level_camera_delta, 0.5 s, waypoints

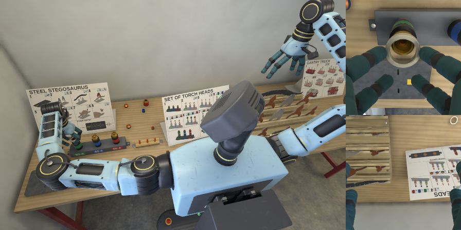R 452 390 614, 0 100 0, -98 0 -21, 112, tips 19 -66 131, 19 66 131, -19 66 131, -19 -66 131. L -473 783 522, 0 100 0, 98 0 22, 33, tips 19 24 131, 19 -25 131, -19 -20 129, -19 17 130. Base. Camera 922, 3 74 68, 100 -5 0

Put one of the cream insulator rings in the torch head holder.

R500500500500500500500 L499508503500500500485t500496499i500508498m500500500r500500500 B500500500
